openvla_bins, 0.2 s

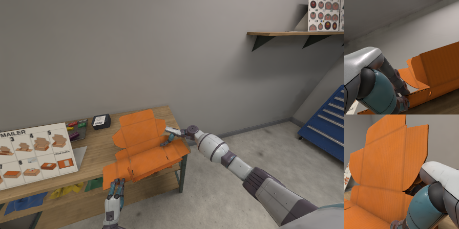R -94 189 842, -74 66 8, -65 -74 18, 49, tips 23 25 153, 30 94 155, 6 95 154. L -280 373 639, -9 -48 87, 6 87 49, 0, tips 22 -42 152, 31 -59 154, 5 -62 152. Base. Head -15 37. Camera 1533, 0 -80 -60

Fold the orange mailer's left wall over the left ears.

129 127 130 128 128 128 127 127 127 128 128 128 128 128 128 128 119 122 137 129 135 133 0 128 128 128 128 128 128 128 128 128 128 128 128 128 128
